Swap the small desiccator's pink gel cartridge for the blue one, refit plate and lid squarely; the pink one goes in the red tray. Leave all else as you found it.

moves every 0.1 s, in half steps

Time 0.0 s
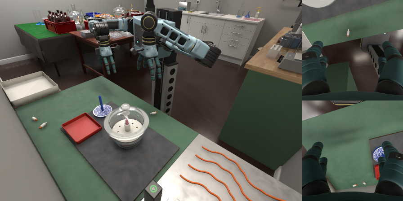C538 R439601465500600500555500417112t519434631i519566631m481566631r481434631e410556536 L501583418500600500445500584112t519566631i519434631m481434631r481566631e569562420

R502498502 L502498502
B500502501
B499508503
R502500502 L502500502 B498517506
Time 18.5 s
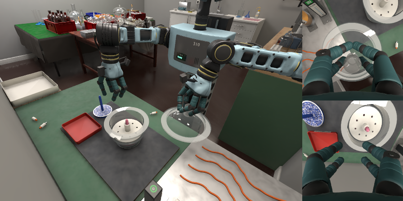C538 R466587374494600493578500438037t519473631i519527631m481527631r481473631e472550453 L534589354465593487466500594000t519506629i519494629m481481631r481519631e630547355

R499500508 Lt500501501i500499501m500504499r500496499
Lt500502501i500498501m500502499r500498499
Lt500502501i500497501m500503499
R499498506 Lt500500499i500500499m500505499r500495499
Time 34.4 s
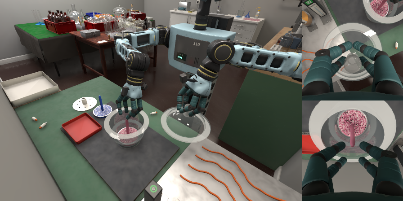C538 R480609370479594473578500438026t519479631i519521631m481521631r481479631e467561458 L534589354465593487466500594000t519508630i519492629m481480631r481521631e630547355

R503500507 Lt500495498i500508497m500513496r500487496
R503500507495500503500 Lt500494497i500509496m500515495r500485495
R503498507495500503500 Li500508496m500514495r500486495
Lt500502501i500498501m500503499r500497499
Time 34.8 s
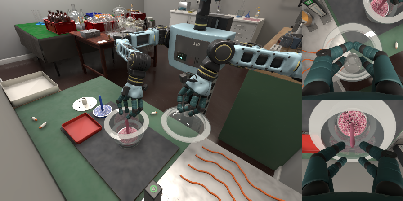C538 R480609370477593471578500438026t519479631i519521631m481521631r481479631e467561458 L534589354465593487466500594000t519506629i519494629m481481631r481520631e630547355

Li500497501
Lt500502501
Lt500499499i500501499m500507498r500493498
Lt500495498i500508497m500513496r500487496
Lt500494497i500510496m500515495r500485495
R499502504 Li500508496
R496510499 Lt500502501i500497501m500503499r500497499
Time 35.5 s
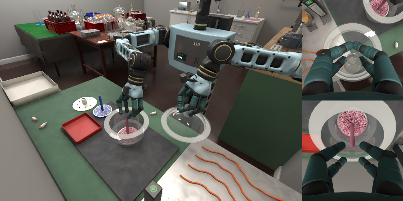C538 R480609370477593471578500438026t519479631i519521631m481521631r481479631e467561459 L534589354465593487466500594000t519506629i519494629m481481631r481520631e630547355

R491524492
R484542485
R481554481t500506500i500495500m500496500r500505500 Lt500498499i500502499m500507497r500493497
R481552481 Lt500495497i500508496m500513495r500487495
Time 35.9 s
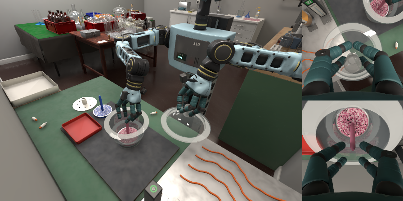C538 R478614368477593471578500438025t519480631i519521631m481521631r481480631e468564457 L534589354465593487466500594000t519508630i519492629m481480631r481521631e630547355

R485542483t500506500i500495500m500496500r500505500 Lt500494497i500510495m500515494r500485494
R491526492t500505500i500495500m500496500r500505500 Li500508496m500514495r500486495
Ri500495500m500496500r500505500 Lt500502501i500498501m500503499r500497499
Rm500496500 Li500497501
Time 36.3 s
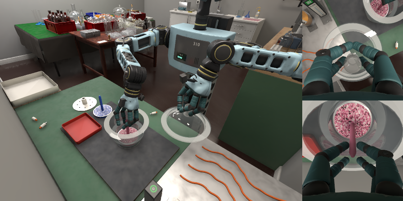C538 R476620365477593471578500438012t519487631i519515631m481516631r481486631e469566456 L534589354465593487466500594000t519507629i519494628m481480631r481520631e630547355

Rt500506500i500495500m500496500r500505500 Lt500502501
Rt500501500i500500499m500496501r500505500 Lt500499500i500502499m500507498r500493498
Rm500496500r500505500 Lt500495498i500508497m500513496r500487496
Rt500500499i500500499m500495500r500505500 Lt500494497i500510496m500515495r500485495
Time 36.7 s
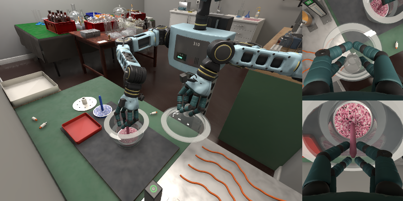C538 R476620365477593471578500438011t519488632i519515631m481511631r481491631e469566456 L534589354465593487466500594000t519507629i519493629m481480631r481520631e630547355

Rm500495500r500505500 Li500508496m500514495r500486495
Ri500500501m500495500 Lt500502501i500497501m500503499r500497499
Rt500502500i500499500m500499500r500501500
Rt500505498i500493498m500494497r500506497 Li500497501
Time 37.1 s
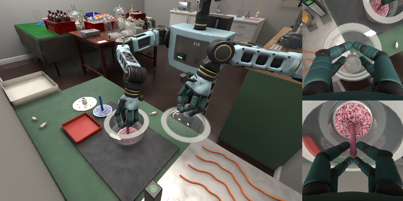C538 R476620365477593471578500438011t519488632i519515631m481508632r481494632e469566456 L534589354465593487466500594000t519508630i519492629m481479631r481521631e630547355

Rt500509496i500488495m500489494r500512494 Lt500499500i500501500m500507498r500493498
Rt500510495i500485493m500486492r500514492 Lt500495498i500508497m500513496r500487496
Rt500509496m500487493 Lt500493497i500510496m500515495r500485495
Ri500485494r500514493 Li500508496m500514495
Lt500502501i500497501m500503499r500497499
hold
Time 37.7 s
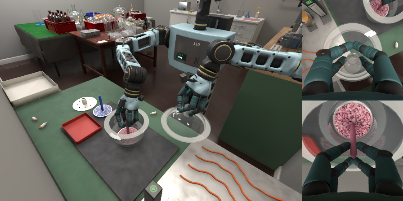C538 R476620365477593471578500438008t519490630i519514631m481507630r481495631e469567456 L534589354465593487466500594000t519507630i519493629m481480631r481520631e630547355

hold
R499484504 Lt500498499i500502499m500508497r500492497
R499468504 Lt500494497i500508496m500513495r500487495
R499438504 Lt500494497i500510496m500515495r500485495
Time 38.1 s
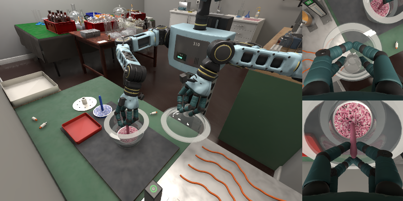C538 R476618365477593471578500438008t519490630i519514631m481507630r481495631e469566456 L534589354465593487466500594000t519506629i519494628m481480631r481520631e630547355

R501410504 Li500508496m500514495r500486495
R502384502 Lt500501501i500499501m500504499r500496499
R499370504e507438493 Lt500503501i500497501m500503499r500497499
R487374506
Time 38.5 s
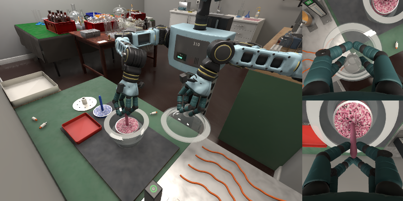C538 R476600365477593471578500438008t519490630i519514631m481507630r481495631e469559456 L534589354465593487466500594000t519508630i519492629m481479631r481521631e630547355

R470390511 Lt500500499i500501499m500506498r500494498
R440422520 Lt500495498i500507497m500512496r500488496
R412450528 Lt500493497i500510496m500515495r500485495
R387474533 Lm500514495
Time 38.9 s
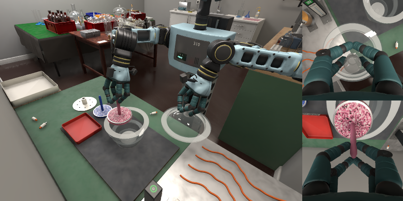C538 R466588368477593471578500438008t519490630i519514631m481507630r481495631e468553458 L534589354465593487466500594000t519506629i519494628m481480631r481520631e630547355

R372488537 Lt500501501i500499501m500504499r500495499
R365496540 Lt500502501i500497501m500503499r500497499
R363498541 Lt500502501
R363498541e486498522 Lt500499500i500501500m500507498r500494498
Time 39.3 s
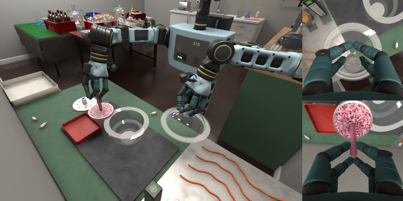C538 R445587373477593471578500438008t519490630i519514631m481507630r481495631e464553463 L534589354465593487466500594000t519508630i519492629m481479631r481521631e630547355

R363500539e493496515 Lt500495498i500507497m500512496r500488496
R368508538 Lt500494497i500509496m500515495r500485495
R376524536
R399548531 Lt500501500i500499500m500504498r500495498
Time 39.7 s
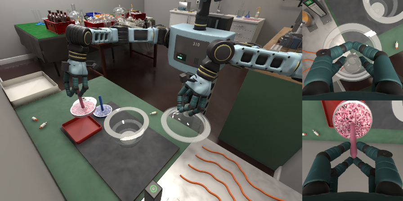C538 R424590378478593471578499438008t519490630i519514631m481507630r481495631e463553465 L534589354465593487466500594000t519506629i519494629m481480631r481520631e630547355

R425574524 Lt500502501i500498501m500503499r500497499
R455596517 Lt500502501i500497501
R478606510 Lt500499500i500501500m500507498r500494498
R493592507 Lt500495498i500507497m500512496r500488496
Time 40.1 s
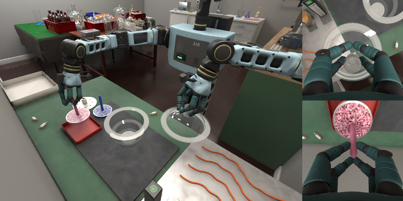C538 R416604380477593471578500438008t519490630i519514631m481507630r481495631e462559465 L534589354465593487466500594000t519508630i519492629m481479631r481520631e630547355

R501570504 Lt500494497i500509496m500515495r500485495
R503540505
Lt500501500i500499500m500505498r500496498
Lt500502501i500498501m500503499r500497499
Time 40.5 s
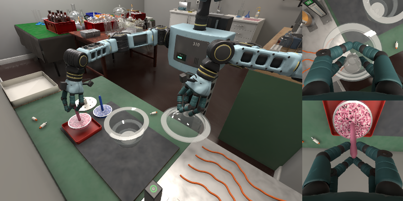C538 R416611380477593471578500438008t519490630i519514631m481507630r481495631e462564466 L534589354465593487466500594000t519506629i519494629m481480631r481520631e630547355

hold
Lt500499500i500501499m500506498r500493498
Lt500495498i500507497m500512496r500488496
Lt500494498i500509496m500515495r500485495
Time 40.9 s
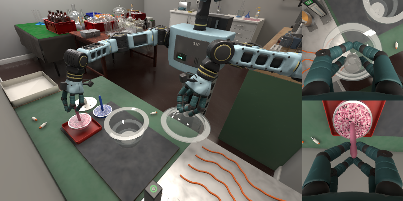C538 R416612380477593471578500438008t519490630i519514631m481507630r481495631e462564466 L534589354465593487466500594000t519506629i519494629m481480631r481520631e630547355

Lt500495498i500508496
Lt500501500i500499500m500505498r500495498
R504498503 Lt500502501i500498501m500503499r500497499
Li500498501
Lt500499500i500501500m500506498r500494498
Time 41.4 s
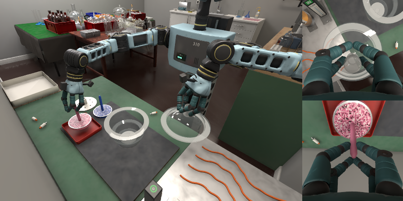C538 R416612380477593471578500438008t519490630i519514631m481507630r481495631e462564466 L534589354465593487466500594000t519508630i519492629m481479631r481521631e630547355

R503496505 Lt500495498i500507497m500512496r500488496
Lt500494497i500509496m500515495r500485495
hold
Lt500501500i500499500m500505498r500495498
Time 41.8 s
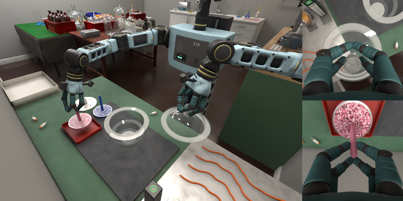C538 R416611380477593471578500438008t519490630i519514631m481507630r481495631e462564466 L534589354465593487466500594000t519506629i519494629m481480631r481520631e630547355

R501502504 Lt500502501i500498501m500503499r500497499
R501512504
R501524504 Li500499500m500505499r500495499
R503538505 Lt500496498i500505497m500511496r500489496
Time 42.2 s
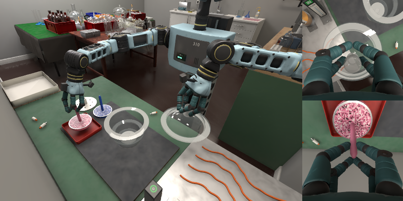C538 R416613380477593471578500438008t519490630i519514631m481507630r481495631e462565466 L534589354465593487466500594000t519508630i519492629m481479631r481521631e630547355

R503544505 Lt500494497i500509496m500515495r500485495
R503542505 Lt500494497i500509496
R501532504 Lt500499500i500502500m500508498r500492498
R501518504 Lt500502501i500497501m500503499r500497499
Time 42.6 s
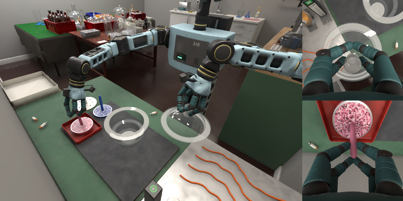C538 R416619380477593471578500438008t519490630i519514631m481507630r481495631e462568466 L534589354465593487466500594000t519506629i519494628m481480631r481520631e630547355

hold
R501502504
Lt500498499i500503499m500508497r500492497
Lt500495497i500508496m500514495r500486495
Lt500494497i500510496m500515495r500485495
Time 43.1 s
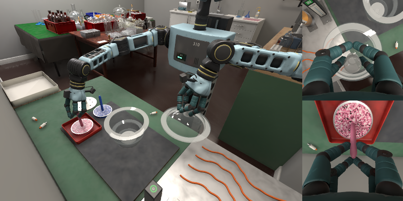C538 R416621380477593471578500438008t519490630i519514631m481507630r481495631e462568466 L534589354465593487466500594000t519507629i519493629m481480631r481520631e630547355

Rt500507498i500488495m500490495r500511495 Lt500497499i500505498m500511497r500489497
Rt500502499i500495498m500496498r500504498 Lt500502501i500498501m500503499r500497499
Rt500499500i500501500m500501500r500499500
Rt500497500i500503500m500503500r500497500
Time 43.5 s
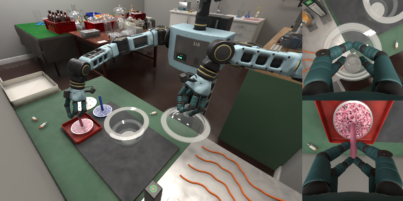C538 R416621380477593471578500438009t519489631i519514631m481507630r481495631e462568466 L534589354465593487466500594000t519507629i519493629m481479631r481521631e630547355

Rt500495500i500505500m500505500r500495500 Lt500498499i500503498m500509497r500491497
Rt500489500i500511500m500512500r500485500 Lt500494497i500509496m500515495r500485495
Rt500492500i500508500
Ri500503500m500509500 Lt500497499i500505498m500511496r500489496
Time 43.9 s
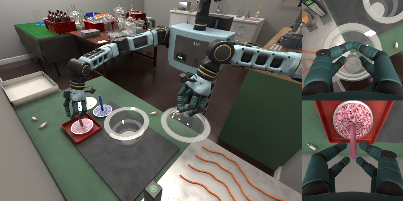C538 R416621380477593471578500438024t519481631i519521631m481515631r481487631e462568466 L534589354465593487466500594000t519506629i519494628m481480631r481520631e630547355

Ri500499500 Lt500502501i500497501m500503499r500497499
hold
R501496504 Lm500504499r500496499
R501484504e501488496 Lt500497499i500503499m500509497r500491497
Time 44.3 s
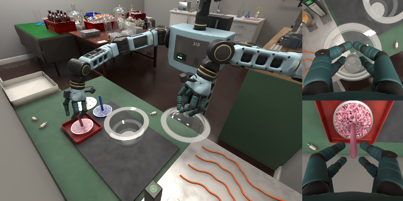C538 R416621380477593471578500438027t519479631i519522631m481521631r481479631e462568466 L534589354465593487466500594000t519508630i519492629m481479631r481521631e630547355

R501468504e500480498 Lt500494497i500509496m500515495r500485495
R505446507
R508430514 Lt500497499i500505498m500511496r500489496
R519434532505500497500 Lt500502501i500498501m500503499r500497499
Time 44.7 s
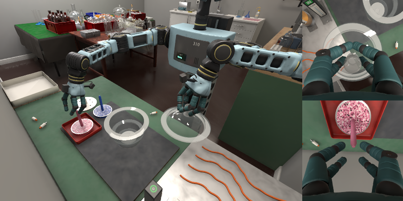C538 R417613381477593471578500438027t519479631i519522631m481521631r481479631e461565467 L534589354465593487466500594000t519506629i519494628m481480631r481520631e630547355

R531452554510500491500 Lt500503501i500497501
R549472583517500487500 Lm500504499r500496499
R561488606521500481500 Lt500499500i500501500m500506498r500494498
R569494619524500480500e471494584 Lt500495498i500507497m500512496r500488496
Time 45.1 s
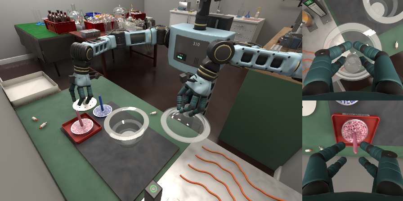C538 R424609393483596478578500438027t519479631i519522631m481521631r481479631e457563477 L534589354465593487466500594000t519508629i519492629m481479631r481521631e630547355

R570498622524500480500 Lt500493498i500510496m500515495r500485495
R565502608523500482500 Lt500495498
R552506588519500485500 Lt500501500i500499500m500506498r500494498
R537514559514500488500 Lt500502501i500498501m500503499r500497499
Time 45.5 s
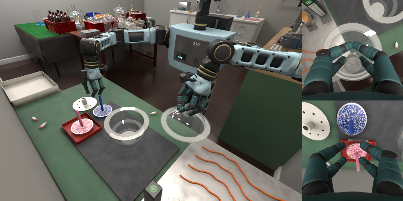C538 R433609408490599488578500437027t519479631i519522631m481521631r481479631e454562490 L534589354465593487466500594000t519507629i519494629m481480631r481520631e630547355

R522520536 Lt500502501i500497501
R513520518 Lt500499500i500501500m500506498r500494498
Lt500495498i500506497m500512496r500488496
Lt500494497i500509496m500515495r500485495
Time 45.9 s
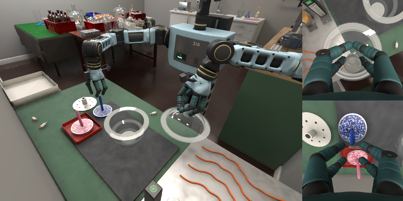C538 R435612413493599492578500437027t519479631i519522631m481521631r481479631e453563493 L534589354465593487466500594000t519506629i519493629m481480631r481520631e630547355

hold
Lt500501500i500500501m500506498r500494498
Lt500502501i500498501m500503499r500497499
hold
Lt500499500i500500499m500506498r500494498
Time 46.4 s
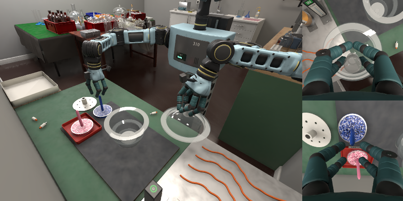C538 R435612413493599492578500437027t519479631i519522631m481521631r481479631e453564493 L534589354465593487466500594000t519508630i519492629m481479631r481521631e630547355

Lt500496498i500506497m500512496r500488496
R500500502 Lt500494497i500509496m500515495r500485495
hold
Lt500501500i500499500m500506498r500494498
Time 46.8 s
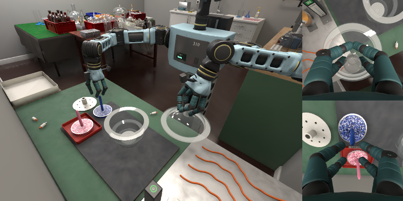C538 R435612413493599492578500437027t519479631i519522631m481521631r481479631e453564493 L534589354465593487466500594000t519506629i519494628m481480631r481520631e630547355

Lt500502501i500497501m500503499r500497499
R502498502
Lt500499500i500501500m500506498r500494498
Lt500496498i500506497m500512496r500488496
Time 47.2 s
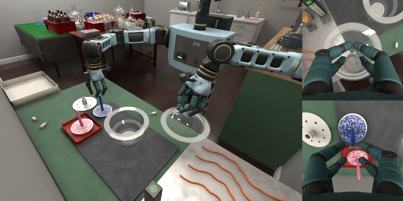C538 R435612413493599492578500437027t519479631i519522631m481521631r481479631e453564493 L534589354465593487466500594000t519508630i519492629m481479631r481521631e630547355

R500502502 Lt500494497i500509496m500515495r500485495
R500512500
R498528498 Lt500500501i500500501m500506498r500494498
R495546495 Lt500502501i500497501m500503499r500497499
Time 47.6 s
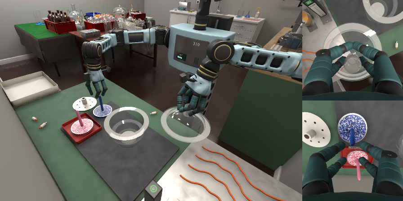C538 R435614412493599492578500437027t519479631i519522631m481521631r481479631e453564492 L534589354465593487466500594000t519507629i519494628m481480631r481520631e630547355

R495554495t500509500i500495500m500491500r500505500 Li500498501
R495550495 Lt500499500i500501500m500506498r500494498
R496538497t500504500i500495500m500496500 Lt500496498i500507497m500512496r500488496
Rt500503500i500495500m500496500r500505500 Lt500494497i500509496m500515495r500485495
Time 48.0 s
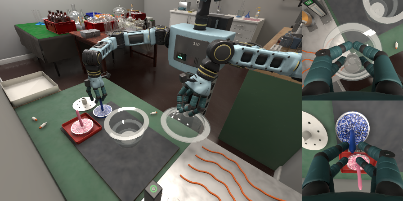C538 R434622411494599492578500437015t519486631i519518631m481514631r481483631e454567491 L534589354465593487466500594000t519507630i519493629m481479631r481521631e630547355

Ri500495500r500505500
Rt500501500i500499500m500499500r500501500 Lt500501500i500499500m500506498r500494498
Rt500504499i500495498m500495498r500505498 Lt500502501i500498501m500504499r500497499
Rt500507497i500490496m500490496r500510496
